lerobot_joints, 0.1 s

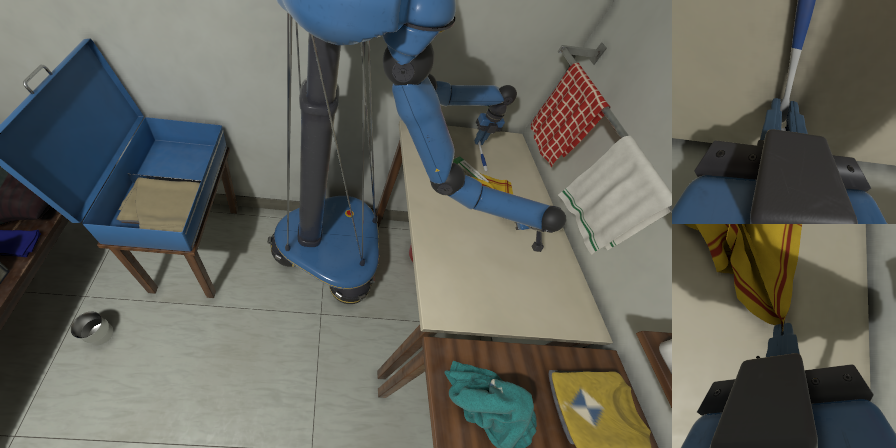R joints 17 29 63 38 -90 -121, 627 -242 324, 21 58 -79, 93 13 34, 2. L joints -2 25 73 0 -98 -89, 587 202 301, 0 0 -100, -100 0 0, 12. Torso joints 666. Base. Camera -99 -966 1215, 6 58 -81, 99 3 10
{"right_j1.pos": 17.3, "right_j2.pos": 28.5, "right_j3.pos": 63.0, "right_j4.pos": 38.0, "right_j5.pos": -89.5, "right_j6.pos": -120.6, "right_grip.pos": 2, "left_j1.pos": -1.6, "left_j2.pos": 25.2, "left_j3.pos": 72.7, "left_j4.pos": -0.1, "left_j5.pos": -98.0, "left_j6.pos": -88.6, "left_grip.pos": 13, "t1.pos": 665.9, "forward.pos": 0.0, "left.pos": 0.0, "turn_left.pos": 0.0}

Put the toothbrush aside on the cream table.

{"right_j1.pos": 17.3, "right_j2.pos": 28.5, "right_j3.pos": 63.0, "right_j4.pos": 37.9, "right_j5.pos": -89.5, "right_j6.pos": -120.6, "right_grip.pos": 0, "left_j1.pos": -1.6, "left_j2.pos": 25.2, "left_j3.pos": 72.6, "left_j4.pos": -0.1, "left_j5.pos": -97.9, "left_j6.pos": -88.6, "left_grip.pos": 32, "t1.pos": 665.8, "forward.pos": 0.0, "left.pos": 0.0, "turn_left.pos": 0.0}
